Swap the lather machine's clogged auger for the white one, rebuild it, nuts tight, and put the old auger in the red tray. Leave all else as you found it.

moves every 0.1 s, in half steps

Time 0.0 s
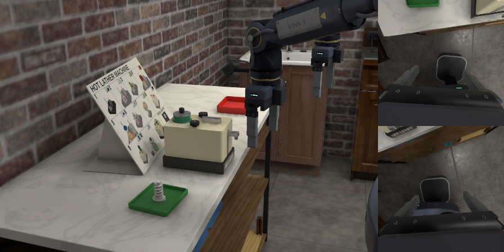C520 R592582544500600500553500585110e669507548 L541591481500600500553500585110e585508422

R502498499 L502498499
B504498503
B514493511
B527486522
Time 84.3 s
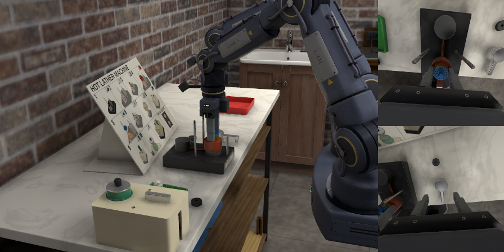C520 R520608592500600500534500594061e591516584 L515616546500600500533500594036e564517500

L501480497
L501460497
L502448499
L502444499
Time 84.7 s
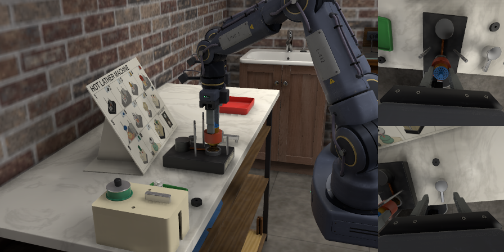C520 R520607592500600500534500594061e591516584 L515608546500600500534500594036e566515498

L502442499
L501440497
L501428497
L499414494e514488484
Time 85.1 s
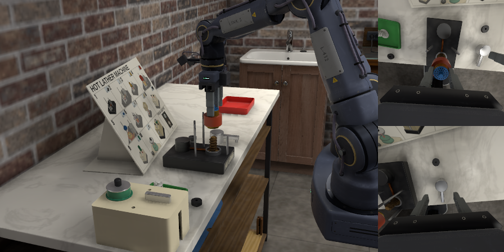C520 R520608592500600500534500594061e591516584 L515594546500600500534500594036e568513494

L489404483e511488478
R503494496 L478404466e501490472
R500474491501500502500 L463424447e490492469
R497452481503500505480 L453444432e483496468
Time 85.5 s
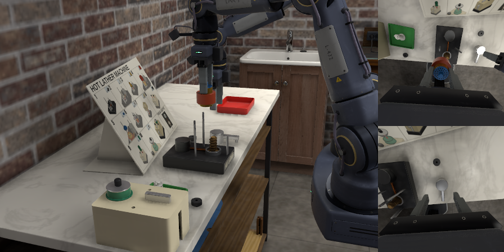C520 R519604591499600500534500594061e591515584 L508576538500600500534500594036e569510488

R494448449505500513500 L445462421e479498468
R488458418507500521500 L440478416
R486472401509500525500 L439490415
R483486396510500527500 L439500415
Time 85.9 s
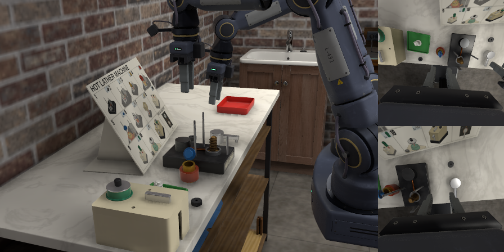C520 R517596574484598506534500594041e598510578 L495572520501600500534500594026e564510481

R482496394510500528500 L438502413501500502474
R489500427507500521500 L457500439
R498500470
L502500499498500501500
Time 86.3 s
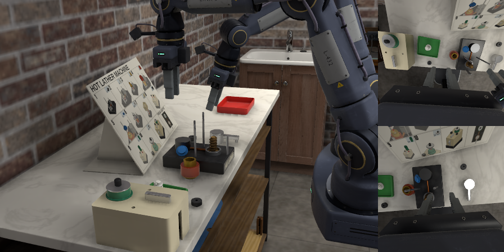C520 R514596562472595510534500594041e600508572 L488572510500600501534499594023e559511477

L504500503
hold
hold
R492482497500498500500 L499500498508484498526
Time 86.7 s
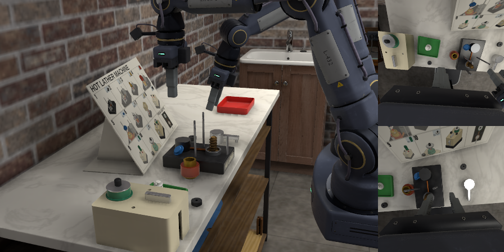C520 R514596562472596510534500594041e600508572 L488573510500600501533499594000e560511477

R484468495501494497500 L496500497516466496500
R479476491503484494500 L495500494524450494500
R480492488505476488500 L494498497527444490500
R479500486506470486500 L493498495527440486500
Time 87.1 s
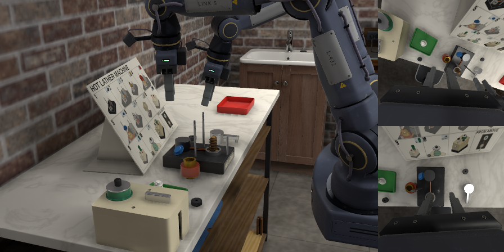C520 R509592560477597509521496598041e597510572 L486573509502598518495482598026e559511473

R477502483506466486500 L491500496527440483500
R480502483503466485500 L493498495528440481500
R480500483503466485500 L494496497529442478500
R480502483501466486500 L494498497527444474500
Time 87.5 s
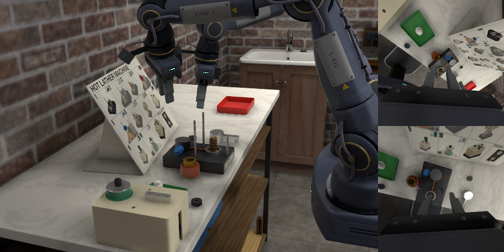C520 R504593556486599507494492600041e587514570 L484573509505592540450468580026e558511469

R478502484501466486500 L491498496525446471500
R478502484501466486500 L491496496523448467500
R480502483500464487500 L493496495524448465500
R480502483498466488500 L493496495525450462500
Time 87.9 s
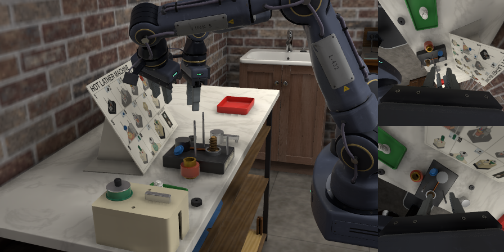C520 R499594553495600505468494595041e578520569 L481572507507581558417473548026e555512466

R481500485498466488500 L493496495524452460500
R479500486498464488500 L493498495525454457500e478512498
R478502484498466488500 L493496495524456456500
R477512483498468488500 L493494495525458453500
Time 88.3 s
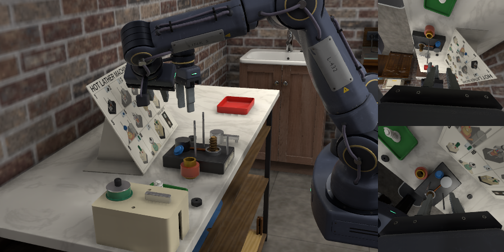C520 R494594549504600503445500583041e569527567 L479572506509567574401498514026e551514464

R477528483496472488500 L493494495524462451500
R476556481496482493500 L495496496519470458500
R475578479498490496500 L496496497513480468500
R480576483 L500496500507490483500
